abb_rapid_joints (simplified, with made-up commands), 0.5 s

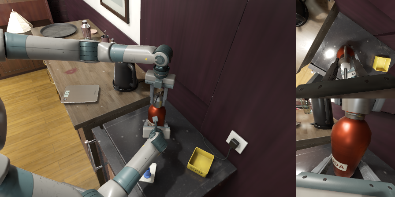R joints 27 14 -28 77 -116 49 -49, 726 -17 51, 45 73 -51, 85 -52 0, 89. L joints 73 1 -65 59 -118 101 96, 722 -21 217, 1 0 -100, 71 -71 0, 49. Torso joints 908. Base. Camera 327 -573 855, 38 63 -68, 87 -49 4
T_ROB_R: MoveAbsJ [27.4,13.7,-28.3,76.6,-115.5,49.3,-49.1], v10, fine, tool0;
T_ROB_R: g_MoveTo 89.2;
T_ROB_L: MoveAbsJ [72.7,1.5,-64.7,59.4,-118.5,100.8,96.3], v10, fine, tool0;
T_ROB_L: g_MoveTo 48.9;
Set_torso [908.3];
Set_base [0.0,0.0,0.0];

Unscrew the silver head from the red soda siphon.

T_ROB_R: MoveAbsJ [27.5,13.7,-28.3,76.5,-115.5,49.5,-48.8], v10, fine, tool0;
T_ROB_R: g_MoveTo 79.0;
T_ROB_L: MoveAbsJ [69.3,-0.7,-56.3,59.0,-126.7,105.5,159.1], v80, fine, tool0;
T_ROB_L: g_MoveTo 39.0;
